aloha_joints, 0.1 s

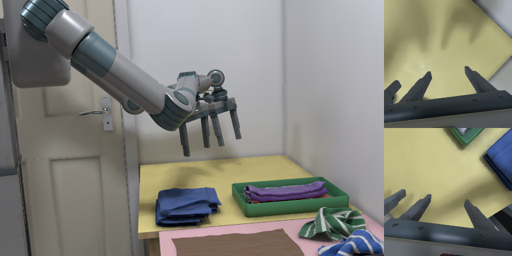R joints 47 10 -65 93 43 -99 -51, 569 21 901, 9 5 -99, -88 -46 -11, 100. L joints 42 1 -17 67 17 -96 -46, 745 119 900, 16 -12 -98, 88 47 9, 100. Torso joints 866. Base. Camera 70 -1534 1267, 29 94 -17, 95 -30 -5
[0.735, 0.013, -0.295, 1.172, 0.290, -1.681, -0.795, 0.78, 0.821, 0.183, -1.126, 1.624, 0.754, -1.727, -0.894, 0.78, 0.866, 0.000, 0.000, 0.000]

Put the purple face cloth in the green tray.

[0.737, 0.012, -0.296, 1.167, 0.289, -1.681, -0.795, 0.78, 0.821, 0.183, -1.125, 1.622, 0.755, -1.725, -0.896, 0.78, 0.866, -0.002, -0.001, 0.006]
